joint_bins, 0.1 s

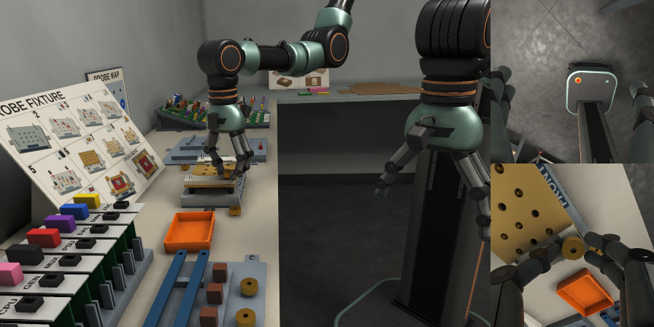R joints 27 -4 69 -3 -95 -106, 560 -208 81, 0 0 -100, -29 96 0, 26, tips 0 -22 145, 12 21 147, -12 21 147. L joints 13 -9 93 -10 -106 89, 484 183 114, 0 0 -100, 0 -100 0, 126, tips 0 75 145, 12 -74 147, -12 -74 147. Torso joints 880. Base. Camera 941 367 348, -56 -75 -35, -79 61 -5

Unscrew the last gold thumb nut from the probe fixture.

128 128 129 128 128 171 54 128 128 128 128 128 128 128 128 128 128 128 128 128 128 128 255 128 128 128 128 128 128 128 128 128 128 128 128 128
